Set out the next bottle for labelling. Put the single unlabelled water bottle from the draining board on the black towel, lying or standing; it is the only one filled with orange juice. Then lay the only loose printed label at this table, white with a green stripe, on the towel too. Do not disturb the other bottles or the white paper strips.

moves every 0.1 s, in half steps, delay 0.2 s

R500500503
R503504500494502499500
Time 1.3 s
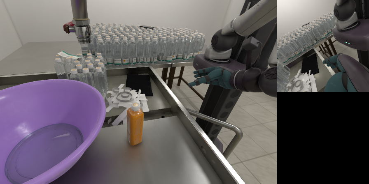C534 R556563365422550538547506588096t515488623i521606624m504606625r487607622l472604602e624482375

R505512496484506500500
R508524488470510501500
R511536481457516501500
R516548469444522501500
R522554457433530500500
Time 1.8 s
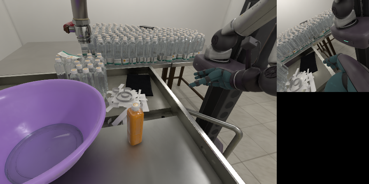C534 R557564364423552537549511586096t515488623i521606624m504606625r487607622l472604602e623481375

R528554442423538500500e488478523
R530550429420544500500e489478524
R533542420418548500500e490478523
R532532412420554500500
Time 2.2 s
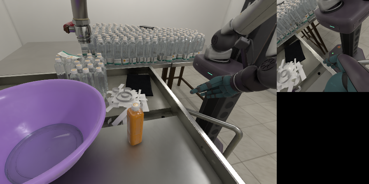C534 R560573358427562529560538571096t515488623i521606624m504606625r487607622l472604602e621478378

R530520406423558498500
R527510403425560496500
R522500400427564492500
R519492400428566491500e486482521
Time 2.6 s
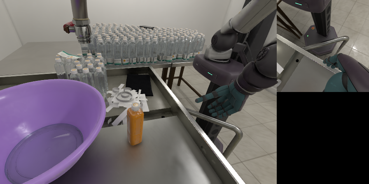C534 R565579344433572519574560530096t515488623i521606624m504606625r487607622l472604602e619475381

R513482402432568488500e489486519
R508474401436570487500
R501468406437572486500
R496462409441574484500
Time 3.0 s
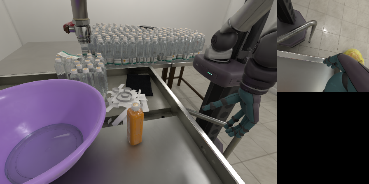C534 R568580328442581512578559480096t515488623i521606624m504606625r487607622l472604602e617472385

R489456414441574481500
R482452417444576478500
R475450425446576477500
R469450430446576474500e492494509
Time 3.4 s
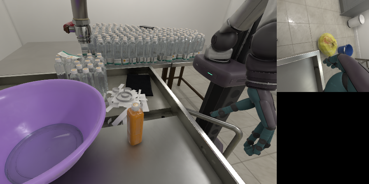C534 R569575313452588506565539435096t515488623i521606624m504606625r487607622l472604602e615470387

R461448439447578473500e491494508
R454450447449578472500
R449452456453578471500
R443454464455578470500
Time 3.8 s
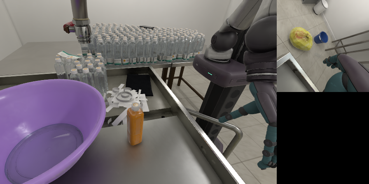C534 R565568301465594496534509406096t515488623i521606624m504606625r487607622l472604602e613469389

R439458475455578470500
R435460483456578468500e481496508
R438468493462570472500e476496509
R449478500468556477500e475496510
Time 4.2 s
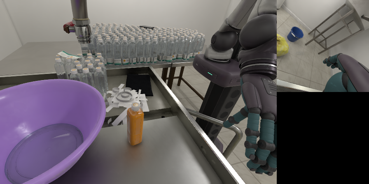C534 R557561294477596485492483402096t515488623i521606624m504606625r487607622l472604602e611468390

R461488506478544482500e461494516
R466492509483536485500e439492526
R471490508484532487500e436494529
R460488511479540484500e443496525
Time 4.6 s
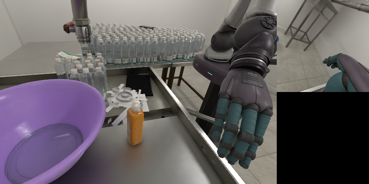C534 R548557292483595474457469415096t515488623i521606624m504606625r487607622l472604602e607468392

R448486519472554479500
R437490530466568474500
R430496544465578472500
R430502557463582471500
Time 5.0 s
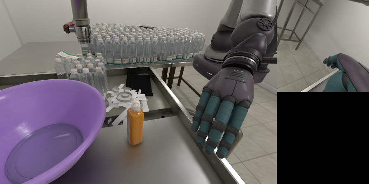C534 R542556293485594468437466430096t515488623i521606624m504606625r487607622l472604602e598467396

R430508569466584471500
R436514580467586472500
R442520591469586474500
R450526600471588474500
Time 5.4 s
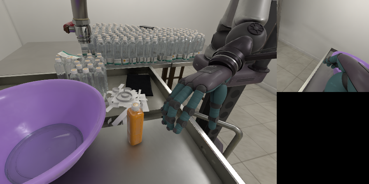C534 R531555300484589457410468470096t515488623i521606624m504606625r487607622l472604602e596467397

R454532609474590477500
R462540615475590479500
R470548622479592481500
R478556626482590484500
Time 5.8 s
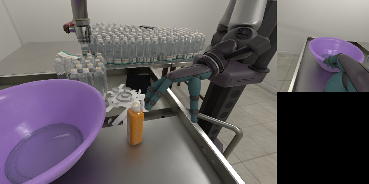C534 R522559314474584452404481519096t515488623i521606624m504606625r487607622l472604602e595467397

R487560627486590486500e490516475
R493562619490582488500e489520470
R499558604492574491500
R502550586497560493500
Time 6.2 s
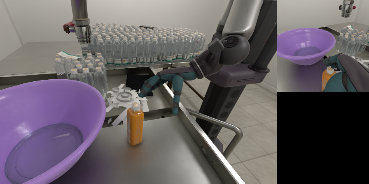C534 R517567333460582459423494564096t515488623i521606624m504606625r487607622l472604602e594468395

R502542566499546496500
R501530546500532497500
R501518527
hold
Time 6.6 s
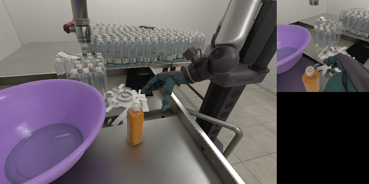C534 R516575348451583472450500587096t515488623i521606624m504606625r487607622l472604602e592471391

hold
hold
hold
hold
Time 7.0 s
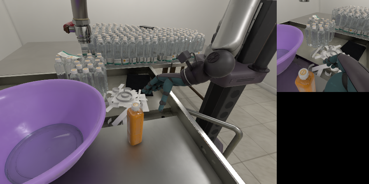C534 R516578351450583476457500590096t515488623i521606624m504606625r487607622l472604602e591473389

hold
R501496502
R503496503
hold
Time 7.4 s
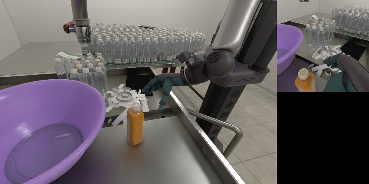C534 R516578351450583476457500590096t515488623i521606624m504606625r487607622l472604602e591473389

hold
hold
hold
R489514499t500505501i500495501m500495500r500495500l500497502
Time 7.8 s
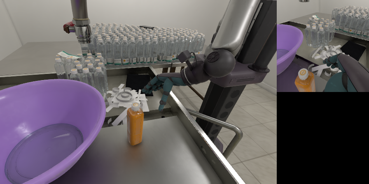C534 R516578351450583476457500590096t515488623i521606624m504606625r487607622l472604602e591473390

R478530495
R463550489t500505501i500493501m500495500r500495500l500497502
R454562488t500506500i500494500m500495500r500495500l500496502
R447570486t500506500m500495500r500495500
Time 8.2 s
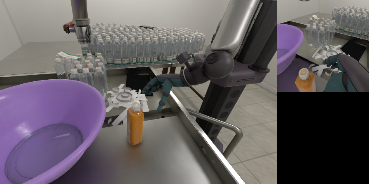C534 R515579351450583476457500590095t515492624i521601625m504602625r488602622l472602604e590474388

R447572486t500505500i500496500m500495500r500495500l500497501
R450566486498500501500t500505500i500495500m500495500r500495500
R457556488t500506500i500495500m500495500r500495500l501500500
R470544491t500506500i500496500m500495500r500495500l501491503
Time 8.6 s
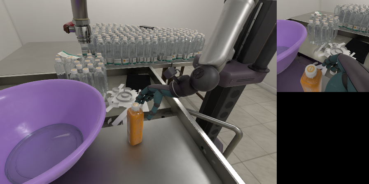C534 R507590349450583477457499590082t515499624i521595625m504597625r488597622l472598606e583482382

R478532495t500505500i500495500m500495500r500495500l500485504
R487518497t500505500i500495500m500495500r500495500
Rt500505500i500495500m500495500r500495500l500493501
R498502501t500505500i500495500m500495500r500495500l500496500
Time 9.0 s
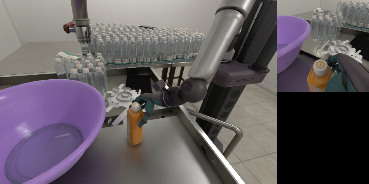C534 R501598347449583476457500590069t515505624i521588625m504590625r488590622l473588609e579489377

Rt500504500i500495500m500495500r500495500l500496500e503504495
Rt500504500i500495500m500495500r500495500l500496500
Rt500504500i500495500m500495500r500495500l500496500
Rt500499500i501500500m500495500r500495500l500496500
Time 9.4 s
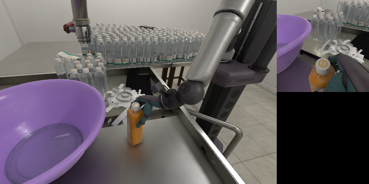C534 R500599346449583476457500590057t515511624i521582625m504584625r488584622l472580609e578490377

Rt500508500i500497500m500499500r500496500l500501500
Rt501518498i500492499m500498499r500498500
Rt501525496i499488499m500496499r500498500
Rm500494499r500497499
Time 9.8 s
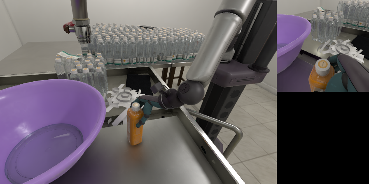C534 R500599346449583476457500590054t515511624i521580626m504580626r488579622l472576610e578490376

Rt501524496i500486498m500492499l500498500
Ri500485498r500496499
Ri500486498
hold
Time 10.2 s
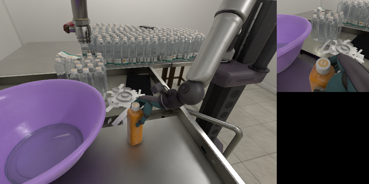C534 R500599346449583476457500590049t516516624i521579626m504580625r487579621l472578610e579490376

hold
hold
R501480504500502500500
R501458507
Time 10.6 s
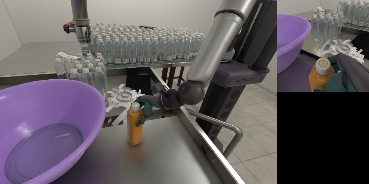C534 R500599346449583476457500590048t516515625i521578626m504579625r487578621l472576610e579490376

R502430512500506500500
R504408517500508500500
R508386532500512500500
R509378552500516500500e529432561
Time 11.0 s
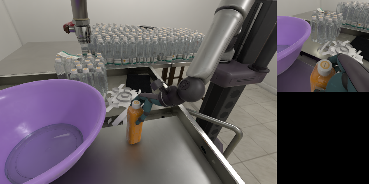C534 R500595347449583477458500591048t514516625i521579626m504579625r487578621l472576610e579488378

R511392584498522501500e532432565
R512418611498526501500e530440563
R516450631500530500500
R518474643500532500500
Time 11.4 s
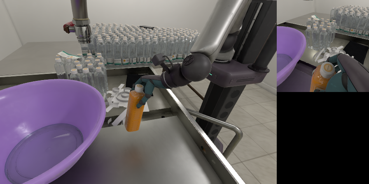C534 R501578353448583481465500594048t514516625i521579626m504579625r487578621l472576610e583477388

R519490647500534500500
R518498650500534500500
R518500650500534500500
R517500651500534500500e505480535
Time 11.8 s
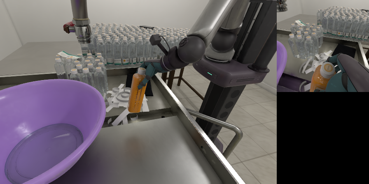C534 R503572374445583489481500598048t514516625i521579626m504579625r487578621l472576610e586470397

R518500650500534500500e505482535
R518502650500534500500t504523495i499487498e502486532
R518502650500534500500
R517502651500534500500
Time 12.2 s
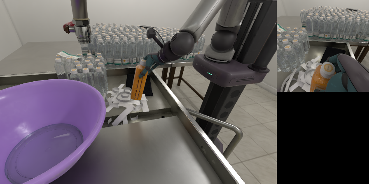C534 R505573398444583499499500600048t514516625i521579626m504579625r487578621l472576610e586466403

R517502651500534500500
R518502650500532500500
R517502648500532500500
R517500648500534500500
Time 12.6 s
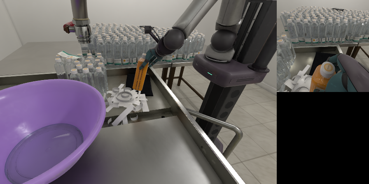C534 R508574421445583509517500599048t515516624i521579626m504579625r487578621l472576610e586464408

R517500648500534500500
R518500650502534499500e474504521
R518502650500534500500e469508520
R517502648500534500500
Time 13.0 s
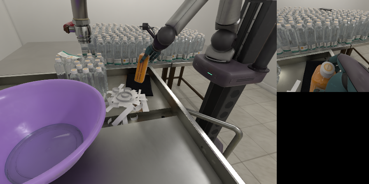C534 R510574444447583519534501594048t515516624i521579626m504579625r487578621l472576610e583464413

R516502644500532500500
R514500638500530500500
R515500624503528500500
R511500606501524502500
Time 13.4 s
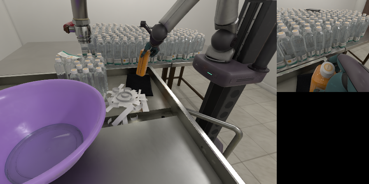C534 R512575468452583528550501586048t515516624i521579626m504579625r487578621l472576610e578465417

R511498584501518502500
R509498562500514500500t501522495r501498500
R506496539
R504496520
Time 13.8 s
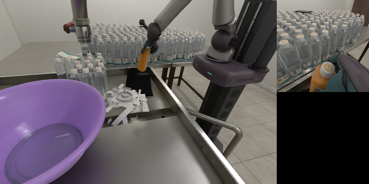C534 R514576486456583534562500579048t515516624i521579626m504579625r487578621l472576610e572467421

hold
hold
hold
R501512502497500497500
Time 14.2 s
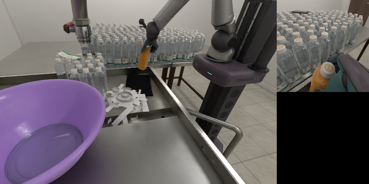C534 R515576491457583536564500576048t514516624i521579626m504579625r488578621l472576610e570467423

R501530502494500492500
R498550501490500485500
R497562503489500483500
R497564503490500485500t503523495e445538506
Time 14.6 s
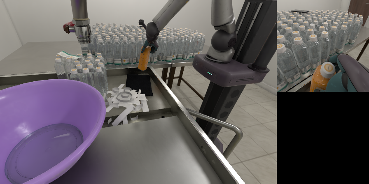C534 R515578491459584535565500576048t514516624i521579626m504579625r488578621l472576610e569468423

R498562501491500489500
R500552500494500492500
R503542500
R503530500
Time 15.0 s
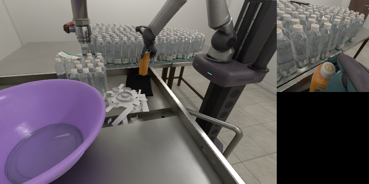C534 R514588491466589531565498576048t514516624i521579626m504579625r488578621l472576610e561474424

R503518500
R502508499
hold
hold
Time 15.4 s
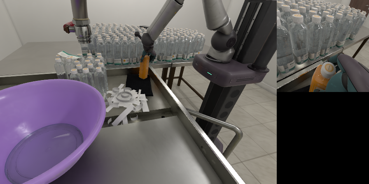C534 R514594491468590529565498576048t515516624i521579626m504579625r488578621l472576610e556477424

hold
R501502502t501511498i500493499m500496499r500499500
Rt499500500i500499500m500499500r500499500
Rt500498500i500502500m500502500r500502500l500502500
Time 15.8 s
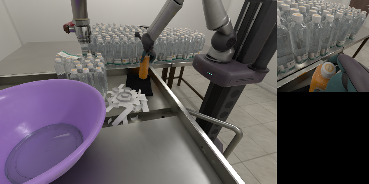C534 R514595491468590529565498576048t515516624i521579626m504579625r488578621l472576610e556478424

Rt500497500i500504500m500505500r500505500l500505500
Rt500491500i500510500m500511500r500509500l500512500
Rt500479499i500521499m500520500r500517500l500520496
Rt500484500i500515500m500513500
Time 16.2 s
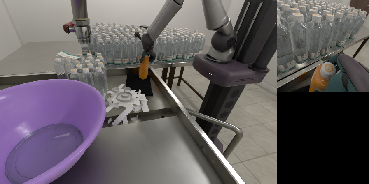C534 R514595491468590529565498576054t515512624i521582626m504582625r488580621l472578610e556478424

Rt500492500i500506500r500510500
hold
hold
hold
